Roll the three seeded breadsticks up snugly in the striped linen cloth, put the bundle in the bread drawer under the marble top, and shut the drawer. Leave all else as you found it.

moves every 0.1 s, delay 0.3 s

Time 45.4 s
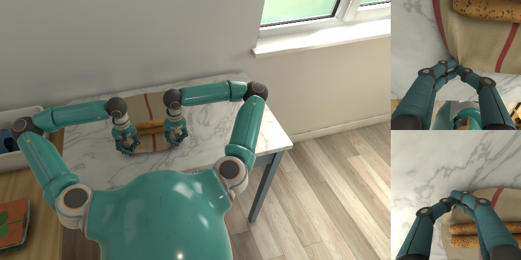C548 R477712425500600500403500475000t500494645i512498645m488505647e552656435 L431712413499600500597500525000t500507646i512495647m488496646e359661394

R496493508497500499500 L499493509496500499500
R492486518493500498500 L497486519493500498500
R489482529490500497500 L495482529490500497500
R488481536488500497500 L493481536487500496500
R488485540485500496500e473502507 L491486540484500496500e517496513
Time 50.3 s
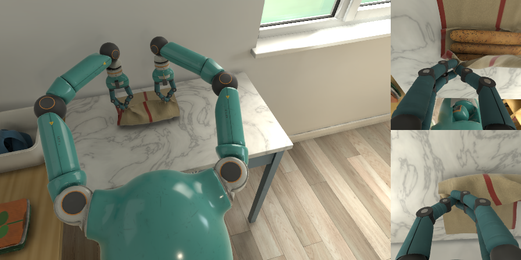C548 R464691470504599486403500475000t500494645i512499645m488505647e523647437 L420691459503599485597501525000t500507646i512495648m488496647e382645403

hold
R499508507499500500500 L498508507499500499500
R497516513497500499500 L497516513498500499500
R496522516497500499500 L496522515497500499500
R496522514498500500500 L496523513
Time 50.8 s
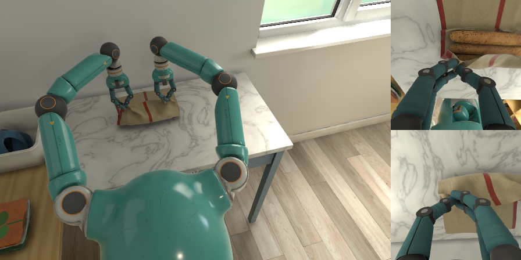C548 R464692471504599486403500475000t500494645i512499645m488505647e523648437 L420692460504599485597500525000t500507646i512495648m488496647e382646404

R497521511498500500500 L497522510498500500500
R498520508e490509502 L498521508
R498519506499500499500 L499519506498500500500e506510504
R499515503499500499500 L499516503e504506504
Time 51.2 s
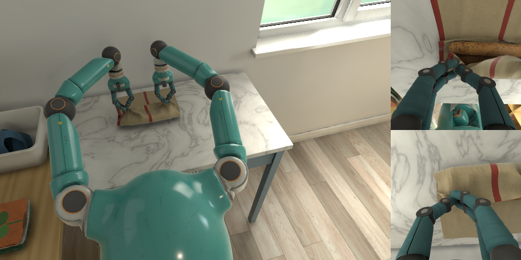C548 R462702477505598481403500475000t500494645i512499645m488505647e516654439 L419702466504598481597500525000t500507646i512495648m488496647e386653408

R499508501 L500508502
L500504500500500499500
R500500500
hold
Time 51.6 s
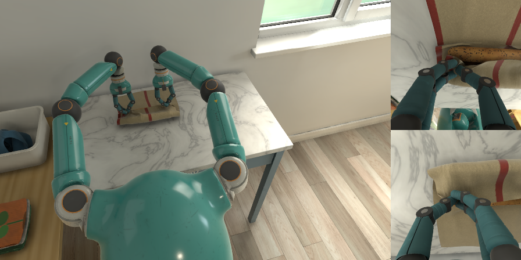C548 R462708478506598480403500475000t500494645i512499645m488505647e514657439 L418709467504598479597501524000t500507646i512495648m488496647e388656410

hold
hold
R499500504 L499500504
R498500508 L498501508
R497501510501500500500 L497502510501500501500
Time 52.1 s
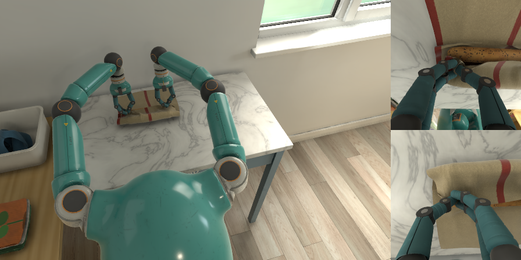C548 R462708478506598480403500475000t500494645i512499645m488505647e514657439 L418708467505598480597500525000t500507646i512495648m488496647e388656410

R498501509t500515492 L497501509t500491496
R499500505t500508495i500499498m500493496 Lt500497498i500502498m500500499
R500499502t500493499i500513501m500507499 Lt500508499i500491499m500489500
Rt500484500i500520501m500517499 L500500500t500516500i500484499m500482500
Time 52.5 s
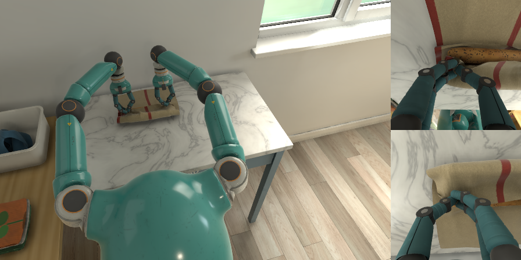C548 R461708481505598480403500475000t500494645i512499645m488505647e509658438 L417709471505598480597500525000t500507646i512495648m488496647e392657411

Rt500481501i500517501m500518500 Lt500517500i500483500m500482500
Rt500486501i500515501 Lt500511500i500488500m500489500
Rt500494501i500509501m500506501
Rt500499500 Lt500501500i500498500
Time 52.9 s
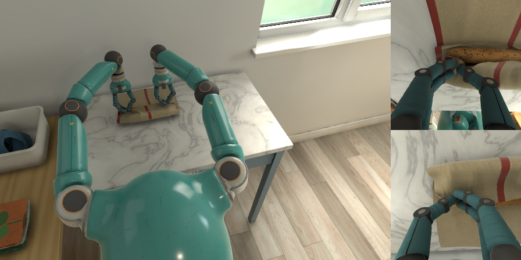C548 R461708482505598481403500475011t500485645i512511646m488514646e508658438 L417709471504598481597501524015t500517646i512485647m488484647e392657411

hold
L500499500
R500499500
L500498500
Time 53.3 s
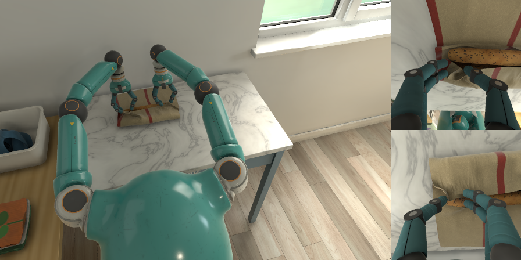C548 R461708482505598481403501475030t500475646i512522647m488523647e508658438 L417709471504598481597501524030t500524645i512477647m488477647e392657411

R499498500
L500498500
R500498501 L500498501
R499495505502500501500 L499496504502500500500
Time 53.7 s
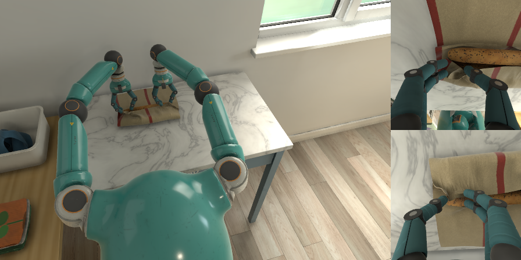C548 R461708482505598481403501475030t500476645i512523647m488523647e508658438 L417708471504598481597501524030t500524645i512477647m488477647e393657411

R498492509504500501500 L498493507503500501500
R498491513505500501500 L497492510504500501500
R499493516507500502500 L496494512505500501500
R501499521510500503500 L492498514509499502500
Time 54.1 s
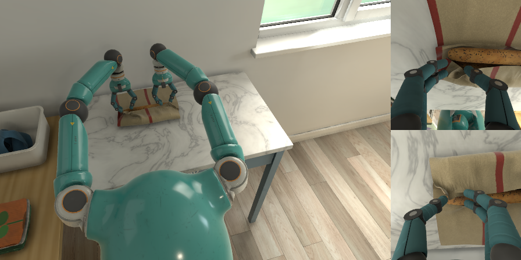C548 R460706484505598483403500475030t500476645i512523647m488523647e506657438 L417706473504598483597500525030t500524645i512477647m488477647e394656411

R504504524512500503500 L489503515512500504500
R504507525513500503500 L487505516514500504500
R504506524512500503500 L488506515514500503500
R504505520510500503500 L490506512511500503500
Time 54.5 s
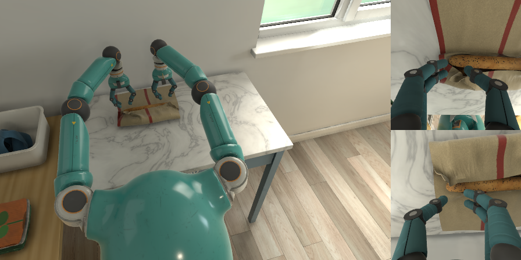C548 R461705492502600494403500475030t500476645i512523647m488523647e508657438 L414705478502600493597500525030t500524645i512477647m488477647e392655411

R502504513507500502500 L494504508508500502500
R501502507504500501500 L497502504
hold
hold
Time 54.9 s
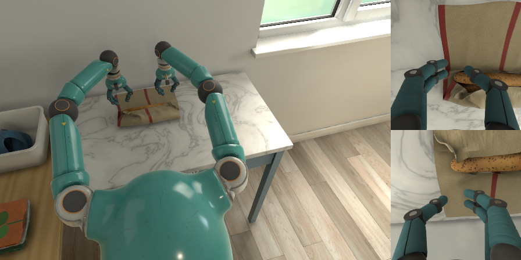C548 R462707502497599511403500475030t500476645i512523647m488523647e513657439 L409707484497599510597501524030t500524645i512477647m488477647e385654408

hold
B501500500
B510500500
L500500501 B523501500
B533502500
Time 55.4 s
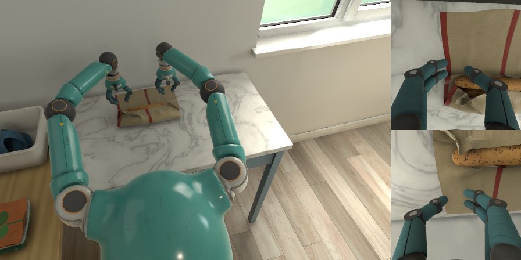C548 R462707503497599513403500475030t500476645i512523647m488523647e513657439 L409707485497599513597500524030t500524645i512477647m488477647e384654408

B532502500
B519501500
hold
hold
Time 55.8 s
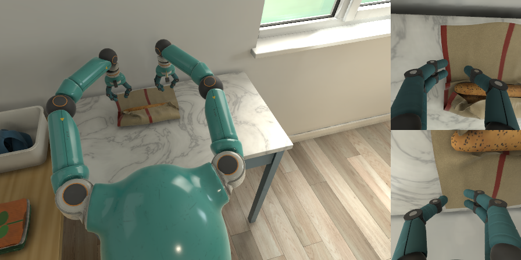C548 R459707513497599513403500475030t500476645i512523647m488523647e510657450 L406708495497599513597500524030t500524645i512477647m488477647e381654419

hold
hold
R500502502
hold
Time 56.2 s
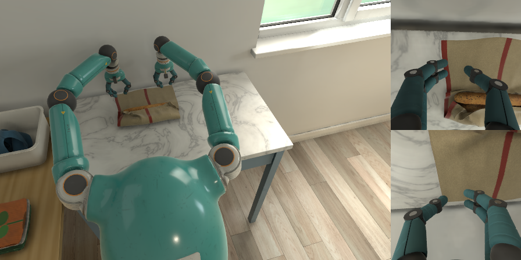C548 R459707515497599513403500475030t500476645i512523647m488523647e510657451 L406707497497599513597500524030t500524645i512477647m488477647e381654420

hold
hold
hold
R500500501 L500500500500484498500
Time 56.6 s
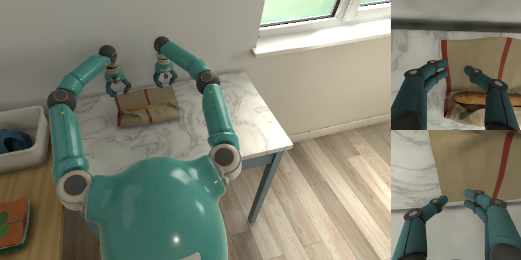C548 R459707515497599513403500475030t500476645i512523647m488523647e510657451 L405707497497599513597500524030t500524645i512477647m488477647e381654420

R500500502 L500499500501467496500
R500501502501500500500 L500499500502457495500
R500502503 L500500500502451494500
R500502503 L500499500501448494500
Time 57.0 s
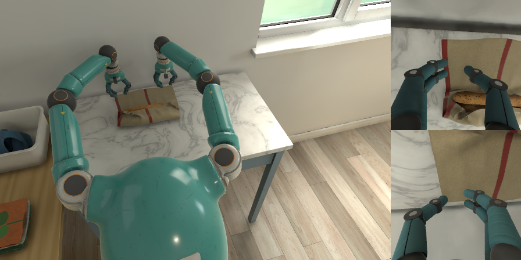C548 R459707515497599513403500475030t500476645i512523647m488523647e509657451 L405707498497599512592498540030t500524645i512477647m488477647e381654420

R500501503 L501499500501448494500
R500501503501500501500 L501500501502448494500
R500501503 L499500502502449493500
R500501503 L498500505501449492500e506497501
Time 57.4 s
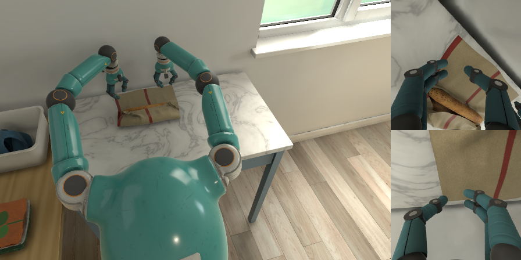C548 R459708517497599514403500475030t500476645i512523647m488523647e508658451 L405707498497599513542490590030t500524645i512477647m488477647e381653420

R499501504501500500500 L497502508501448492500
R500501504 L497503510501448492500
R501501503 L497503510500449492500
R500501503 L496503510500449492500
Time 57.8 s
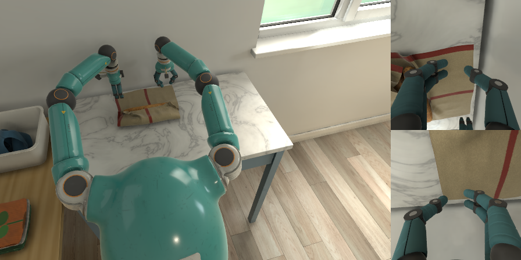C548 R459709518496599515403500475030t500476645i512523647m488523647e508659452 L405707500498599514456487589030t500524645i512477647m488477647e383652420

R500501503501500500500 L497503510501450492500
L497502509501456493500
R500500501 L498501506501465495500
R500500501 L499501503501480497500
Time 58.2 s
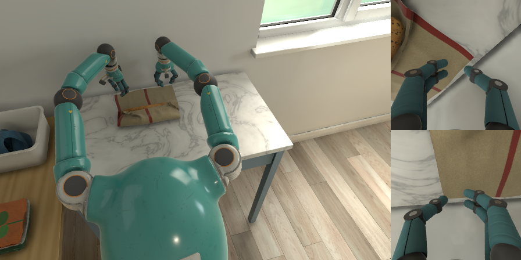C548 R459709519496599515403500475030t500476645i512523647m488523647e507659451 L403708504500599514410494542030t500524645i512477647m488477647e388654423

L499500501500493499500
hold
hold
R498507504 L498507502
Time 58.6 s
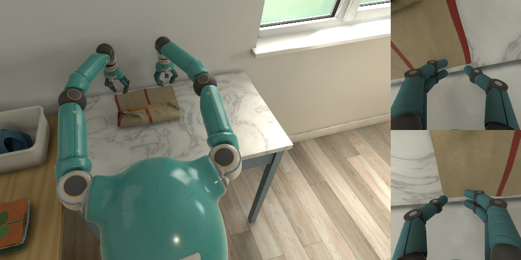C548 R459709520496599516403500476030t500476645i512523647m488523647e507659451 L403709506500599516400500502030t500524645i512477647m488477647e389655423

R497514507 L495515504
R497517506 L495518504
R499514503 L498516502
R500508501 L500509500
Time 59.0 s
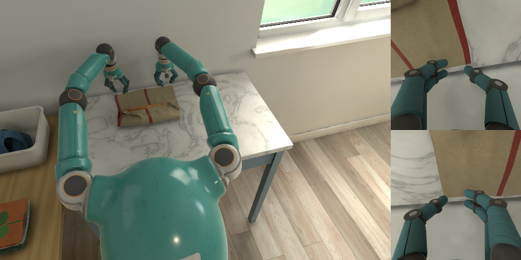C548 R458711521496599516403500476030t500476645i512523647m488523647e504662451 L402711506500599515400500501030t500524645i512477647m488477647e390657424

hold
hold
hold
R500501500 L500501501
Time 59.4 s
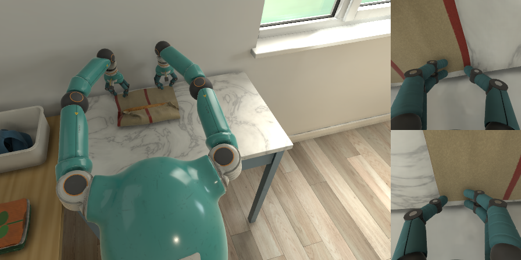C548 R458716522496599516403500476030t500476645i512523647m488523647e503664452 L401716507500599515400500501030t500524645i512477647m488477647e389659424

R500502500 L500502501
R500503501 L500503500
R500503501 L500503500
R499503501 L499504500
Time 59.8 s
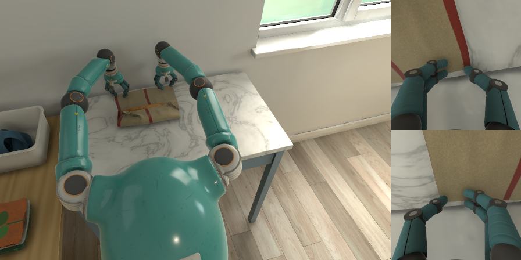C548 R458716522496599516403500476030t500476645i512523647m488523647e503664452 L401716507500599515400500501030t500524645i512477646m488477647e389660425

R500504501
R499504500t500505500i500496500m500494499 L500504501t500495500i500504500m500505500
R498504500m500494500 L502504501
R497504500t500505500m500494500 L503504501t500495500m500505500
